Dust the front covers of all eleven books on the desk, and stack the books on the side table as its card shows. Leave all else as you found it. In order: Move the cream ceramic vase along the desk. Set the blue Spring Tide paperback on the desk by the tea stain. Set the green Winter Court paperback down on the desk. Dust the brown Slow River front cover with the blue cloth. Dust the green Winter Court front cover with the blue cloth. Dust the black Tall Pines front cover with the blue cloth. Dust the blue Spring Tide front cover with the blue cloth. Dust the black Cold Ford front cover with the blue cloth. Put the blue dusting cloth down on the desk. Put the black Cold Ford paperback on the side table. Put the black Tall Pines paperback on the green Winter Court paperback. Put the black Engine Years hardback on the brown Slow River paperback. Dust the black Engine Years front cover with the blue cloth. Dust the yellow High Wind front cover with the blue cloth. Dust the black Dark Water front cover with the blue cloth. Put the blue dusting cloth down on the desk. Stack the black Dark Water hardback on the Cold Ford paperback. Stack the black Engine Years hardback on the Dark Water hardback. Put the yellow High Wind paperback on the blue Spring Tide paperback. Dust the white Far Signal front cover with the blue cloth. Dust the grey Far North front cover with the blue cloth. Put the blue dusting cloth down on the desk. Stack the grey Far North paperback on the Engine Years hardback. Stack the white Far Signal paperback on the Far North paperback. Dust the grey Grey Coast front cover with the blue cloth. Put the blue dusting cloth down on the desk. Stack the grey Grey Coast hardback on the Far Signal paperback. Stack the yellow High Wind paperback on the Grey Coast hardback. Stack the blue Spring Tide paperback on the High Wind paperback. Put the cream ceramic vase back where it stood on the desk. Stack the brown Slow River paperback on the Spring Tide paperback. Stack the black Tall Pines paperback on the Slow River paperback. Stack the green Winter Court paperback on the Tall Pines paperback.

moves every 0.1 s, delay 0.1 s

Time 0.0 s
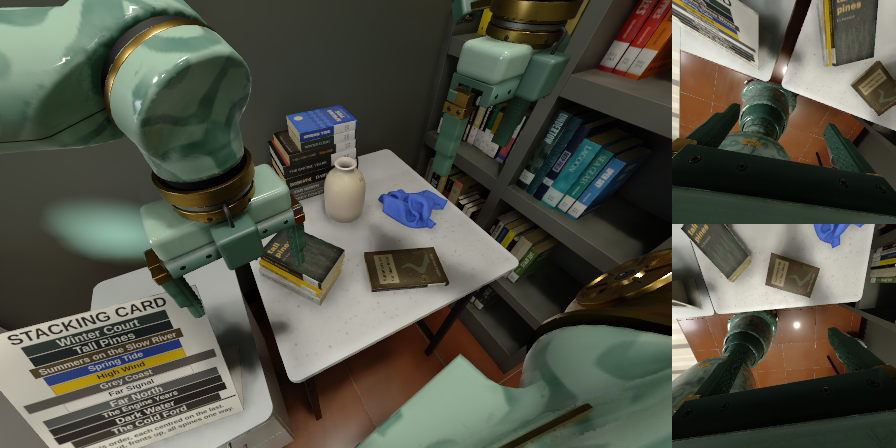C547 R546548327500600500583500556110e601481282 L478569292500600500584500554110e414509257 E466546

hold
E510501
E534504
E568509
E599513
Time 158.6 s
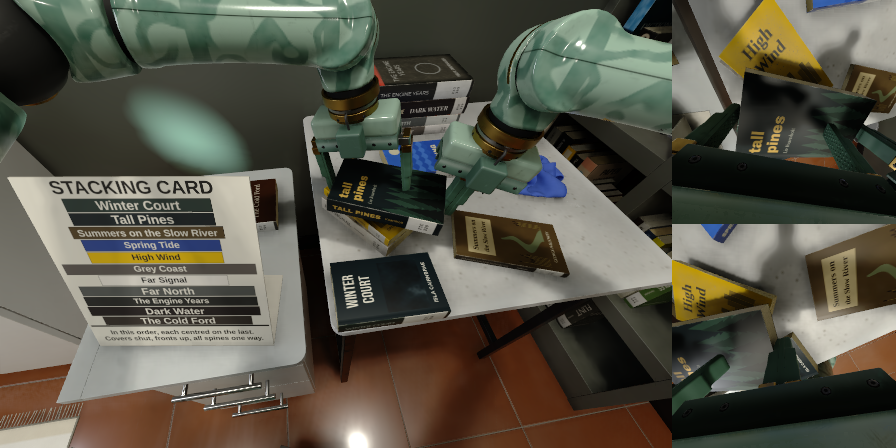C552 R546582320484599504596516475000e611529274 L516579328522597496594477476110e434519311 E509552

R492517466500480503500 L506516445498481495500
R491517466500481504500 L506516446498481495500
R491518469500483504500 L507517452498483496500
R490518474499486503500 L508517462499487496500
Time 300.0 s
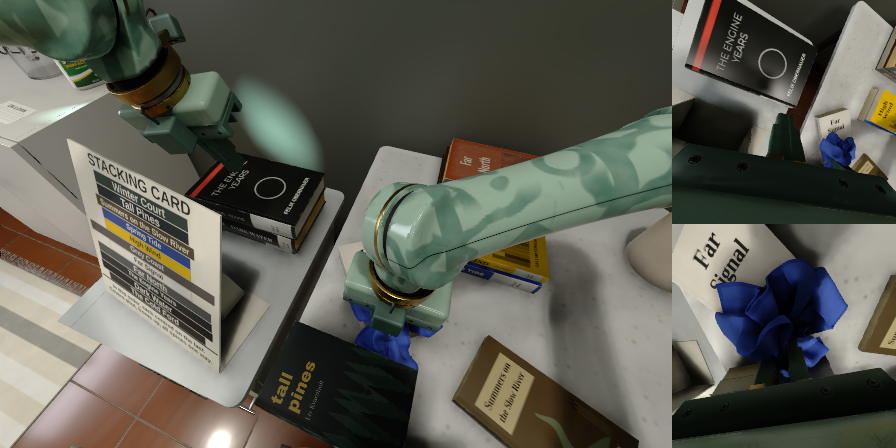C552 R518600286501600500593500464011e588527288 L467564328524594526596481480000e387507284 E509552

R485501553
R485501555
R485501554
R498501543
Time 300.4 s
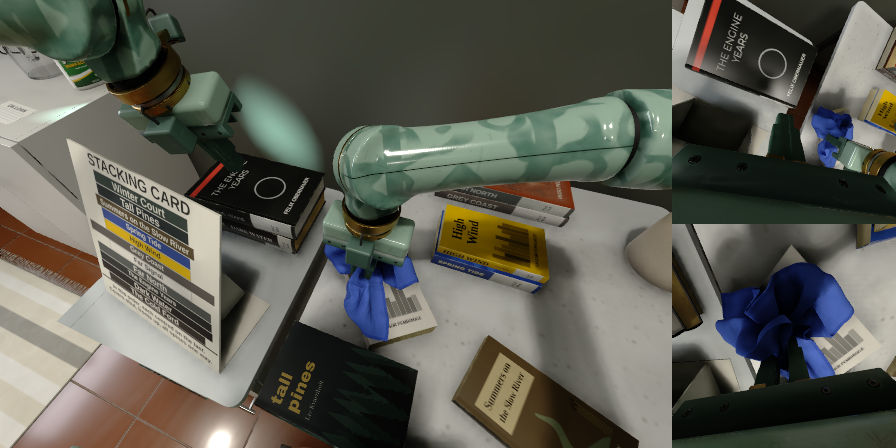C552 R512600308500600499593500464011e582530291 L467564328524594526596481480000e387507284 E509552

R519501527
R534501515
R538501510
R529501508
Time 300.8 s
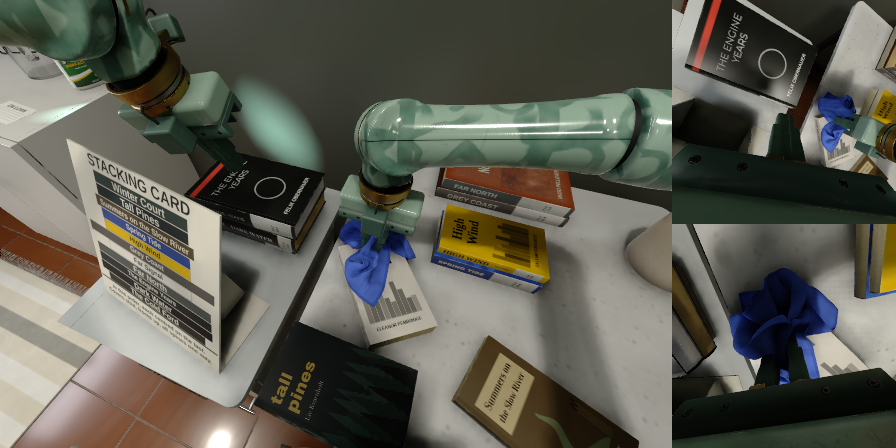C552 R520600318499600500593501464011e584532290 L467564328524594526596481480000e387507284 E509552

R514501504
hold
hold
hold
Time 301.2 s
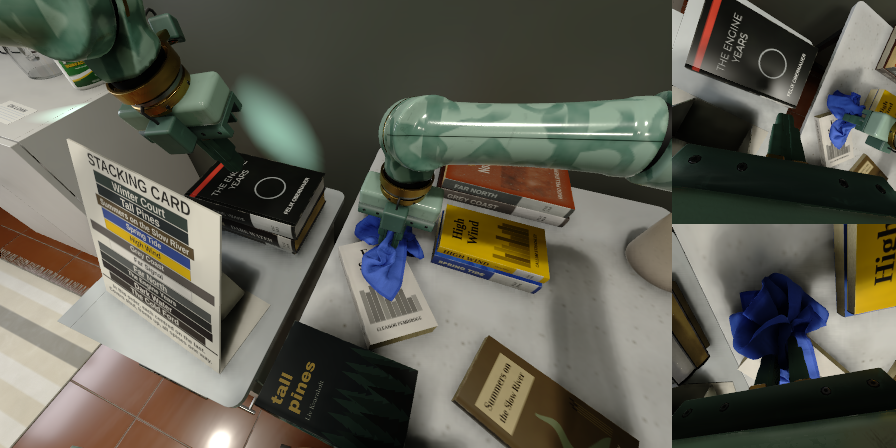C552 R525600319500600500593501464011e590532288 L467564328524594526596481480000e387507284 E509552

R501500500
R501493500
R501484500
R502471501
R506463503501501499500
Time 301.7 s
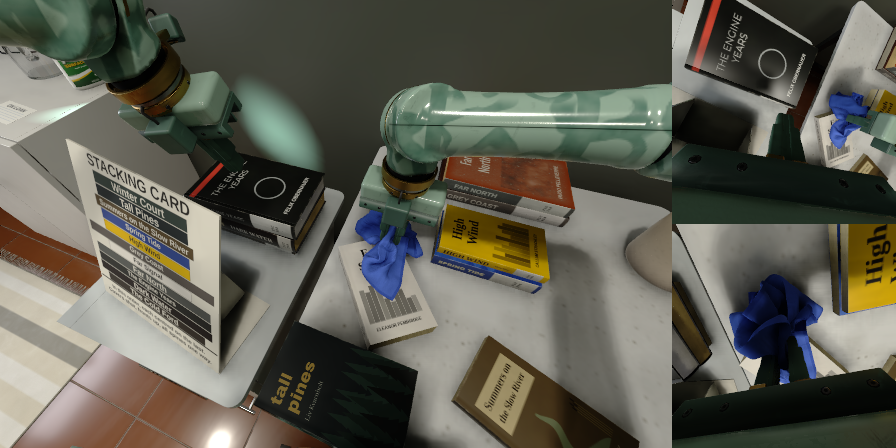C552 R526595319500600500593500464011e590530288 L467564328524594526596481480000e387507284 E509552

R519465507503501498500
R533473512505500498500
R545484515507500497500
R550492517508500497500
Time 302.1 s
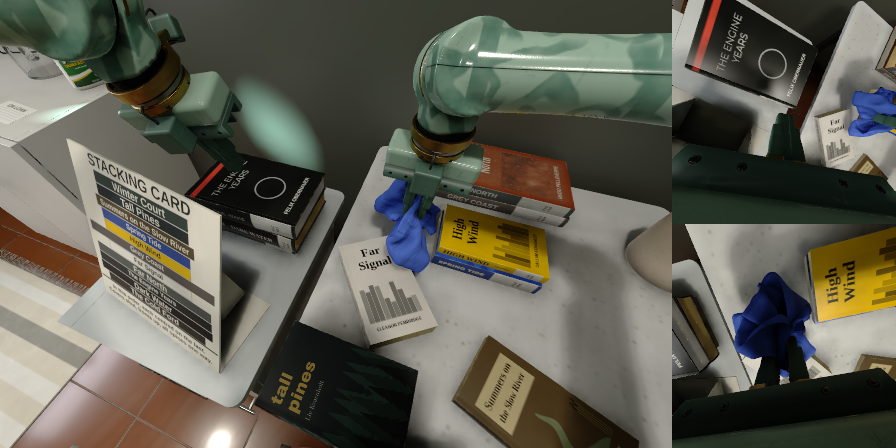C552 R536582323502600506593501464011e595521284 L467564328524594526596481480000e387507284 E509552

R552496517508500497500e532508481
R552497518508500496500
R552497518508500496500
R552496518509500496500
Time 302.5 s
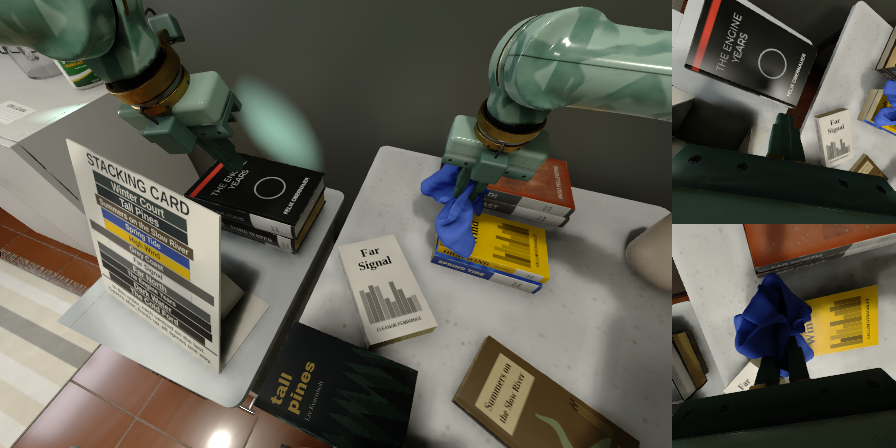C552 R558581330507598517593500464011e608523276 L467564328524594526596481480000e387507284 E509552

R552496517509501497500 L501499499
R552496517509501497500
R552495518509500497500
R552495518508500496500
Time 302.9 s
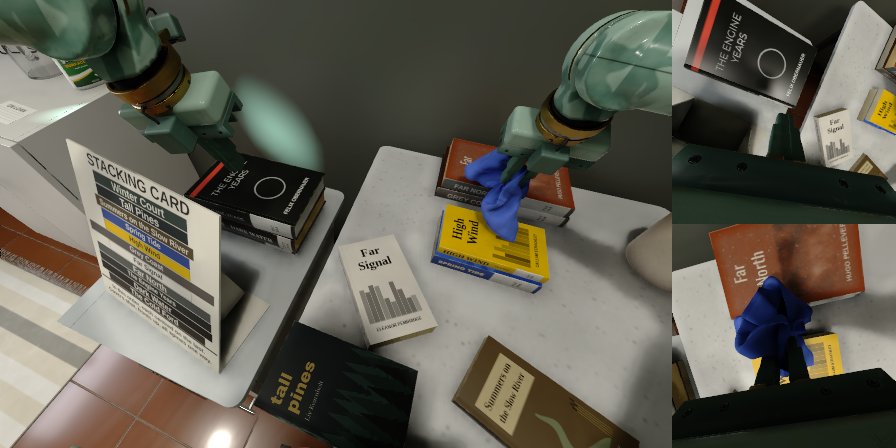C552 R580579337511595529593500463011e619527266 L467564328524594526596481480000e387506284 E509552

R552496518508500496500
R552496518509501497500
R550496517509501497500
R545497516508500497500
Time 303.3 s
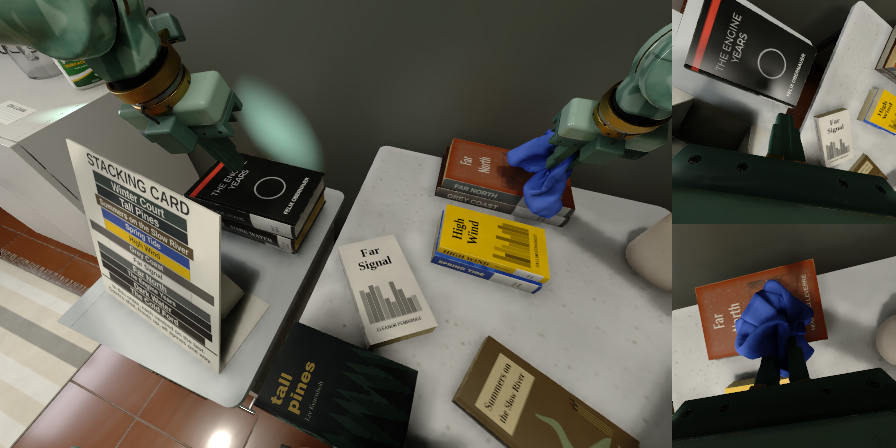C552 R602578344515591539593500463011e625531259 L467564328524594526596481480000e387506284 E509552

R535505512507500497500
R524515508505500498500
R511525504
R503530501
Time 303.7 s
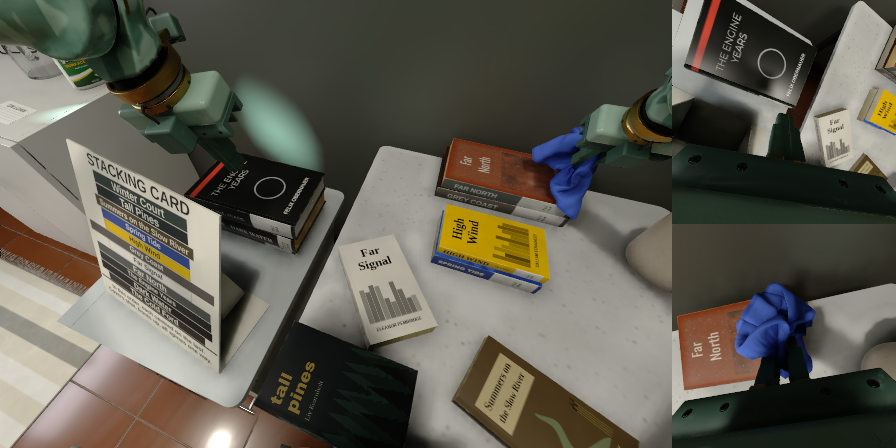C552 R616582349518587546593500464011e628535255 L467564328524594526596481480000e387506284 E509552

R499527500
R499519499
R499509499
hold
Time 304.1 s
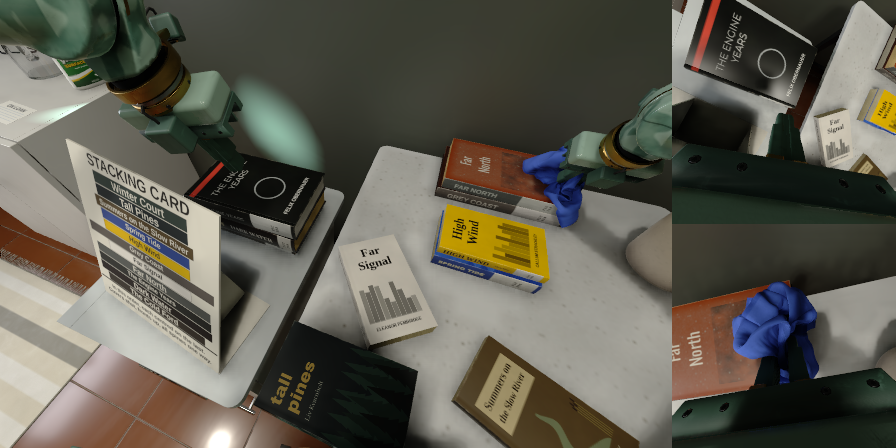C552 R616592349518587546593500464011e628540255 L467564328524594526596481480000e387506284 E509552

hold
R500500500
hold
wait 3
R487500503
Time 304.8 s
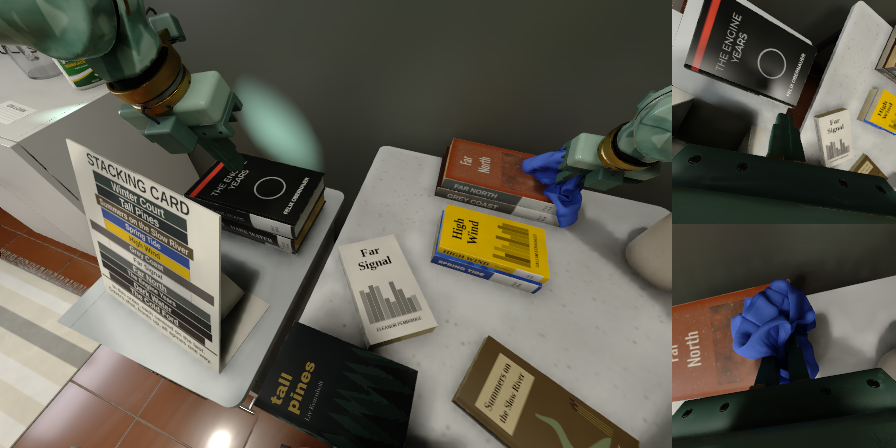C552 R616593349518587546593500464011e628540255 L467564328524594526596481480000e387506284 E509552

R466503510
R449504516500501500500
R444504520
R445502521
